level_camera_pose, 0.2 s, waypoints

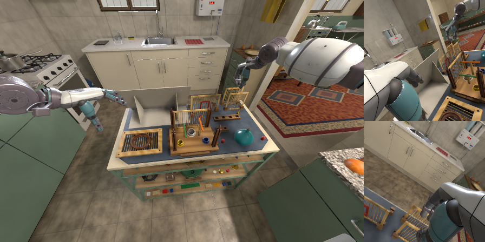R 367 388 711, -1 100 0, -12 0 99, 30, tips 21 33 153, 30 83 155, 6 83 155. L -297 349 378, 26 95 14, -46 25 -85, 119, tips 21 14 152, 30 -130 154, 6 -130 154. Base. Head -14 46. Camera 629, 0 72 70, 100 0 0
R592597428499600500488500599030t500500500i500500500m500500500 L426587345526595514454525415119t500500500i500500500m500500500 B500500500 E500500

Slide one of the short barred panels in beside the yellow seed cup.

R599602432500600500488500599030 L426587344
